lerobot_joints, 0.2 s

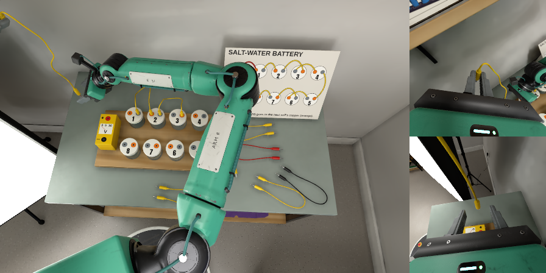R joints 100 46 -109 98 -66 31 -25, 681 -123 258, 33 66 -67, 89 -45 0, 55. L joints 106 25 -81 92 -109 42 3, 710 -63 574, 66 -67 -35, -73 -46 -50, 11. Torso joints 641. Base. Camera 66 -291 1062, 34 -16 -93, -42 -91 1
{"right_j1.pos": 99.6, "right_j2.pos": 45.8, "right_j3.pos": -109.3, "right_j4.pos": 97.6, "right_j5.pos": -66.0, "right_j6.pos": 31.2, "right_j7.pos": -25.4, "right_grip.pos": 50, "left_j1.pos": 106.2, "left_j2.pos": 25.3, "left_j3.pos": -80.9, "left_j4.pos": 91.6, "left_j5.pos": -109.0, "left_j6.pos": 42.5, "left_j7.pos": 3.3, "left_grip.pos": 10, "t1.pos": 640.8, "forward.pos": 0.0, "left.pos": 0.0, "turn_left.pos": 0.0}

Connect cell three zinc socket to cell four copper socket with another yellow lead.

{"right_j1.pos": 102.1, "right_j2.pos": 48.3, "right_j3.pos": -113.6, "right_j4.pos": 100.9, "right_j5.pos": -68.7, "right_j6.pos": 27.8, "right_j7.pos": -21.8, "right_grip.pos": 50, "left_j1.pos": 106.3, "left_j2.pos": 25.2, "left_j3.pos": -81.7, "left_j4.pos": 93.1, "left_j5.pos": -114.0, "left_j6.pos": 44.1, "left_j7.pos": 9.2, "left_grip.pos": 0, "t1.pos": 640.9, "forward.pos": 0.0, "left.pos": 0.0, "turn_left.pos": 0.0}
